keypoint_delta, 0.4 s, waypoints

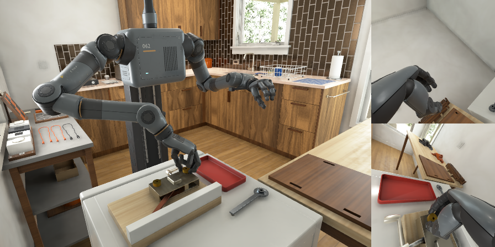R -16 402 676, 1 100 -1, 99 -1 -17, 18, tips 18 30 123, 25 63 124, 6 65 123, -13 41 57. L 310 229 873, 15 65 -75, -13 76 63, 36, tips 17 -21 124, 26 -73 125, 6 -73 124, -13 -40 67. Camera 482, -1 33 94, 100 4 0

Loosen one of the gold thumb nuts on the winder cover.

R500498497519500479481501515t503529488i499484494m500486495r500501499 L500500500500504503502497497t500499500i500500500m500499500r500500500
